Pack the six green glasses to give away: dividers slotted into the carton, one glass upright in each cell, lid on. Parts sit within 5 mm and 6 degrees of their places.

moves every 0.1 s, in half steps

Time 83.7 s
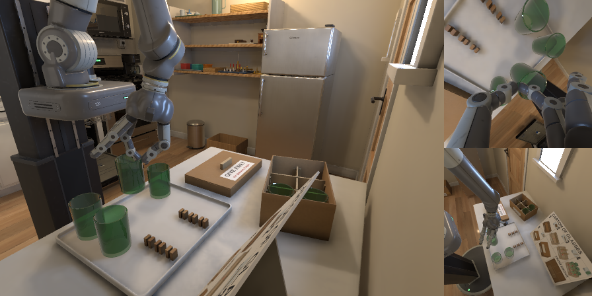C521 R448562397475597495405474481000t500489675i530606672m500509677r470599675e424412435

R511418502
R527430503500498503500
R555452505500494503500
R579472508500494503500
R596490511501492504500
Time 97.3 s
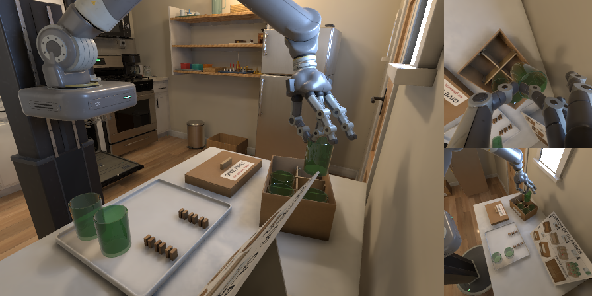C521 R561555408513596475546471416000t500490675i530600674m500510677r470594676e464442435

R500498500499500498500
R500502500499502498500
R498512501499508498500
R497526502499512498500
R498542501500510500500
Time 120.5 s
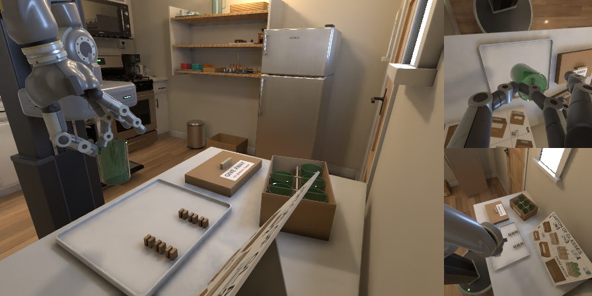C521 R435550373516596521559473576000t500490675i530597675m500510677r470597676e386409411

R598504536500474497500
R598502536500474497500i500498500r500498500
R597502534502474499500
R597504534502474499500
R597504534500472497500
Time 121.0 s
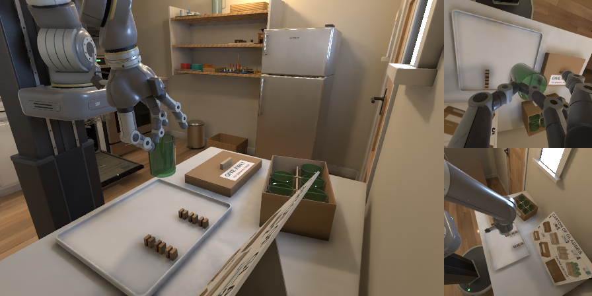C521 R462551383510596526537473589000t500490675i530594676m500510677r470594676e396414400

R597502537500472497500
R597500537502474499500
R599502536502474499500
R600504535500474497500
R597502534499474498500
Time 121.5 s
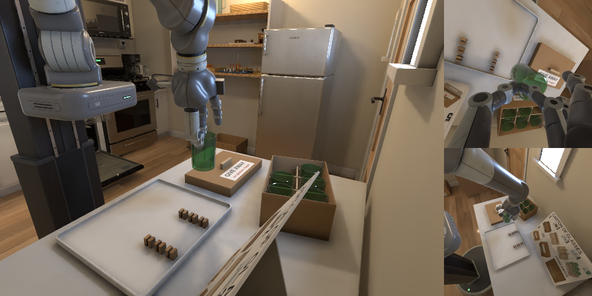C521 R492552394503596528510472595000t500490675i530594676m500510677r470594676e417425388

R596502535499474498500
R597502537502474499500
R598502536502474499500
R598502536500474497500
R597502537500474497500
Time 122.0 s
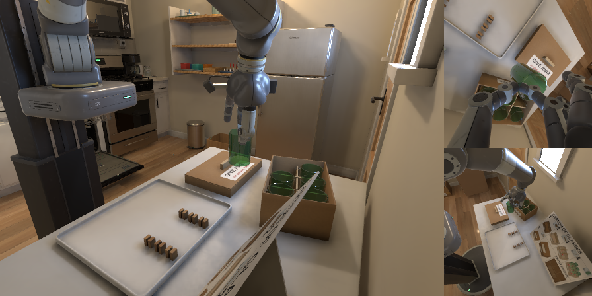C521 R519553404495596528485471595000t500490675i530594676m500510677r470594676e439439386

R597502537502474499500
R597502534500474500500
R596504535499474498500
R591502536500476497500e576572525
R579502530502480499500e566570527
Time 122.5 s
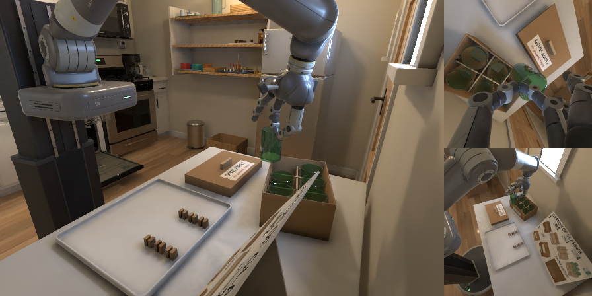C521 R543554413489596527464471589000t500490675i530594676m500510677r470594676e458454392

R567502522499482498500e556558534
R550500519499486498500e543544533
R535498515502492499500e528532527
R516498506502496499500
R504498499
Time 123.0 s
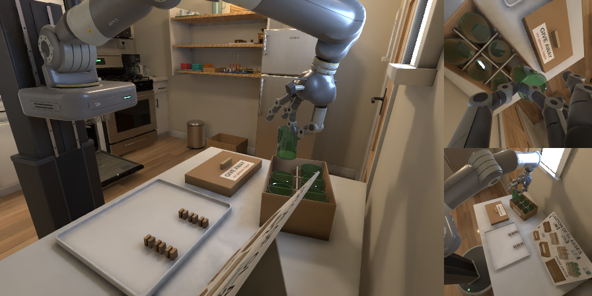C521 R555555418486595526455470584000t500490675i530594676m500510677r470594676e469466400

R500498500499500498500
hold
hold
R499512498502496499500
R499528498503494498500
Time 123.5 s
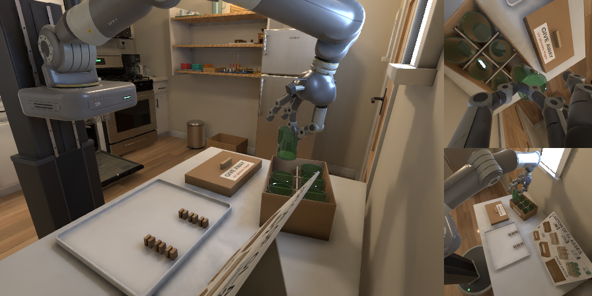C521 R555556418486596526453471583000t500490675i530594676m500510677r470594676e469466400

R500544500
R500554500502498499500
R500560500
R499562498
R499558498
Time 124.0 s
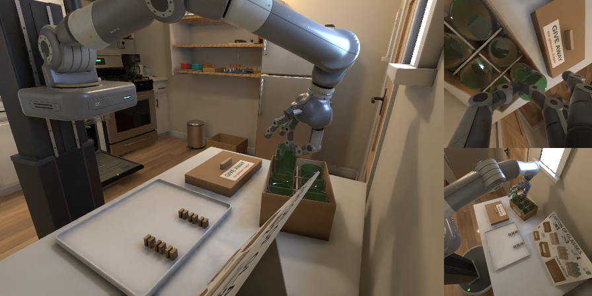C521 R555573418486595527451470582000t500490675i530594676m500510677r470594676e471475398

R500554500
R500546500
R500536500
R499524498
R500516500
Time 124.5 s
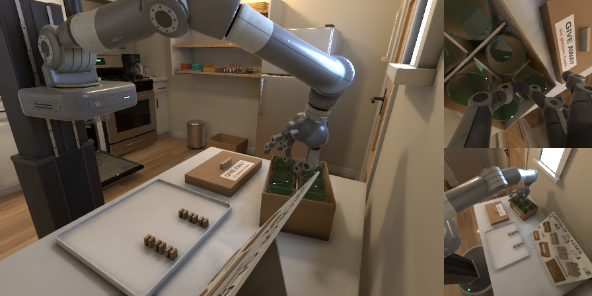C521 R555583418486595527451470582000t500490675i530594676m500510677r470594676e473480398

R500510500
hold
hold
Rt500501500m500494496
Rt500501500m500505499
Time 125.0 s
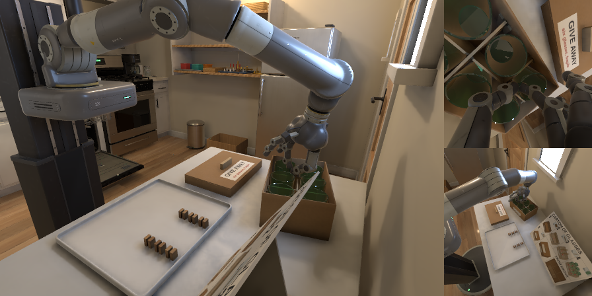C521 R555584418487596526451470582000t500490675i530594676m500510678r470594676e473481398

Rt500501500m500505499
Rm500505499
Rm500506499
Rm500506500
Rt500499500m500502501
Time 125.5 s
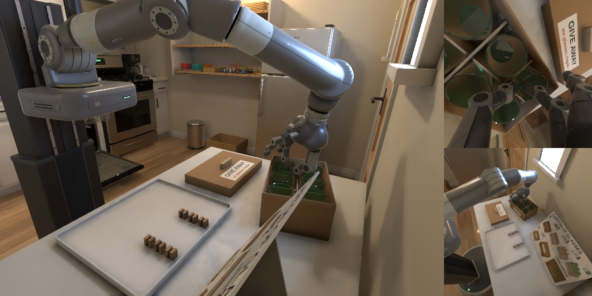C521 R555584418487595527451470582006t500490675i530594676m500520676r470594676e473481398

Rm500499501
Rm500497501
hold
hold
hold
R500482500
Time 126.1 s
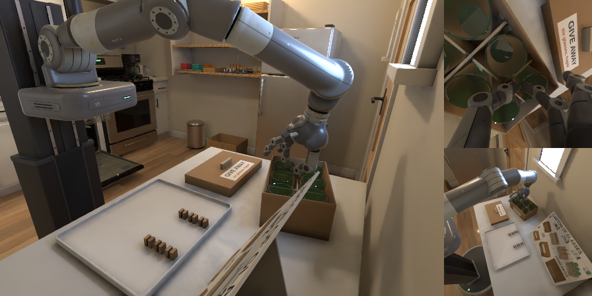C521 R555584418486595527451470582004t500490675i530594676m500518678r470594676e473481398

R500460500
R497442502
R492438506497498500500
R474448518496492498500
R456464531496486498500m500501500e470440489
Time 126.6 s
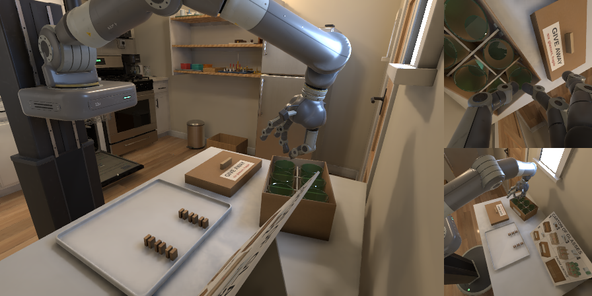C521 R551570421487596524447473581005t500490675i530594676m500518678r470594676e469469397

R438486544493482497500e466440490
R425506553492478496500
R416516561492476496500
R413520561491476494500
R415522560491476494500
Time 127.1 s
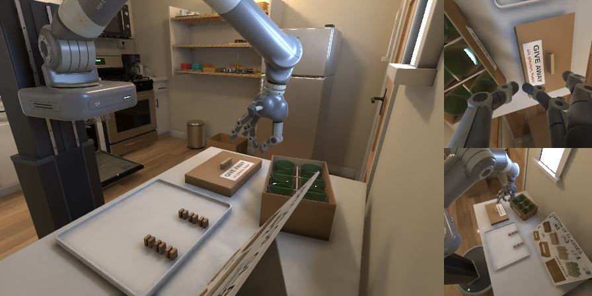C521 R529573436489598513430483569005t500490675i530594676m500519678r470594676e460453397

R415522560493476493500
R416522559494476495500
R419522555494476495500
R431526548494480495500
R444528539497484495500
